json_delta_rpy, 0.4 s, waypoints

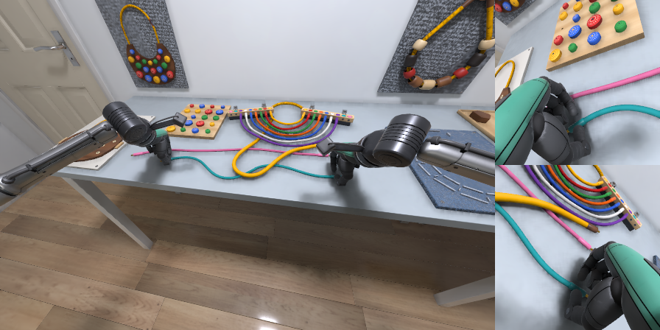R 578 -145 7, 0 0 -100, 100 9 0, 5, tips 18 32 105, 18 61 106, 6 44 73, -10 40 65, -21 39 58. L 593 356 8, 0 0 -100, -91 -42 0, 6, tips 17 -31 105, 18 -61 106, 6 -43 73, -10 -40 65, -21 -40 58. Base. Head 10 27. Camera 218 16 377, 70 16 -69, 17 -98 -5

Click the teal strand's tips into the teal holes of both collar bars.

{"right": {"position": {"x": 1.6, "y": 0.1, "z": -18.7}, "rotation": {"roll": 0.0, "pitch": -0.3, "yaw": 0.0}, "grip": 0.09, "thumb": {"thumb_x": 0.0, "thumb_y": -2.0, "thumb_z": 2.0}, "index": {"index_x": 0.0, "index_y": 2.0, "index_z": 2.0}, "middle": {"middle_x": 0.0, "middle_y": 0.0, "middle_z": 1.0}, "ring": {"ring_x": 0.0, "ring_y": 0.0, "ring_z": 2.0}, "little": {"little_x": 0.0, "little_y": 0.0, "little_z": 1.0}}, "left": {"position": {"x": 0.7, "y": 0.0, "z": -18.6}, "rotation": {"roll": 0.1, "pitch": -0.2, "yaw": 0.0}, "grip": 0.08, "thumb": {"thumb_x": 0.0, "thumb_y": 1.0, "thumb_z": 1.0}, "index": {"index_x": -1.0, "index_y": -2.0, "index_z": 1.0}, "middle": {"middle_x": 0.0, "middle_y": 0.0, "middle_z": 1.0}, "ring": {"ring_x": 0.0, "ring_y": 0.0, "ring_z": 1.0}, "little": {"little_x": 0.0, "little_y": 1.0, "little_z": 1.0}}, "head": {"pan": 0.1, "tilt": 0.0}}
